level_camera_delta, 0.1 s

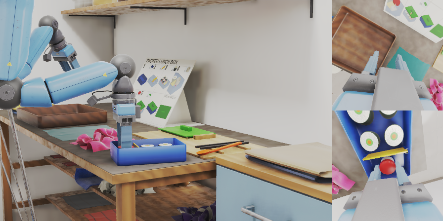R -120 298 1515, 1 100 0, 26 0 -96, 44. L -371 129 2178, 35 85 40, 75 0 -66, 50. Base. Camera 344, 0 13 99, 100 1 0

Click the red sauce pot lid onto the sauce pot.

R500509500500500501492 L501500500500500500500 B500500500
